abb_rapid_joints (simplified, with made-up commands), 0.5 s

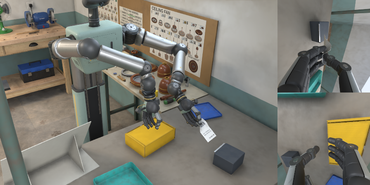R joints 109 1 -123 82 -57 10 -13, 607 17 980, 21 2 -98, -97 -10 -21, 23, tips 0 -21 145, 23 20 146, 0 19 147, -23 20 146. L joints 66 49 -86 100 -14 -51 -81, 732 223 980, 86 0 -51, 51 1 86, 0, tips 0 6 144, 23 -2 145, 0 -7 148, -23 -2 144. Torso joints 787. Base. Camera 1515 -747 1834, -70 52 -48, 59 80 0
T_ROB_R: MoveAbsJ [108.7,1.2,-122.7,82.2,-57.3,10.5,-13.3], v10, fine, tool0;
T_ROB_R: g_MoveTo 22.9;
T_ROB_R: Set_thumb [0.0,-21.2,144.6];
T_ROB_R: Set_index [23.0,19.8,146.3];
T_ROB_R: Set_middle [0.0,19.4,146.6];
T_ROB_R: Set_ring [-23.0,20.2,146.3];
T_ROB_L: MoveAbsJ [65.6,49.2,-86.5,100.2,-13.9,-50.6,-80.8], v10, fine, tool0;
T_ROB_L: g_MoveTo 0.0;
T_ROB_L: Set_thumb [0.0,6.0,144.0];
T_ROB_L: Set_index [23.0,-2.0,144.9];
T_ROB_L: Set_middle [0.0,-6.8,147.7];
T_ROB_L: Set_ring [-23.0,-1.5,144.0];
Set_torso [787.3];
Set_base [0.0,0.0,0.0];

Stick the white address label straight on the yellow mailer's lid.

T_ROB_R: MoveAbsJ [108.7,1.1,-122.7,82.0,-57.3,10.6,-13.3], v10, fine, tool0;
T_ROB_R: g_MoveTo 23.1;
T_ROB_R: Set_thumb [0.0,-21.6,144.7];
T_ROB_R: Set_index [23.0,19.5,146.1];
T_ROB_R: Set_middle [0.0,19.8,146.7];
T_ROB_R: Set_ring [-23.0,20.5,146.4];
T_ROB_L: MoveAbsJ [57.2,44.2,-73.0,116.3,-45.1,-67.8,-59.3], v300, fine, tool0;
T_ROB_L: Set_thumb [0.0,-0.5,141.0];
T_ROB_L: Set_index [23.0,-2.0,143.9];
T_ROB_L: Set_middle [0.0,6.1,141.7];
T_ROB_L: Set_ring [-23.0,-2.3,144.7];
Set_base [0.1,0.0,0.0];
